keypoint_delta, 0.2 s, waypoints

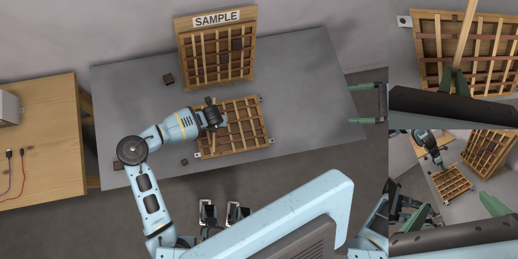R 545 763 263, -81 58 11, 16 3 99, 110. L 89 1023 254, 12 99 10, 99 -12 -3, 11. Base. Camera 1113, 0 98 22, 100 0 0

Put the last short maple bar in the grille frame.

R500500500 L510512493488500509510498502 B500500500
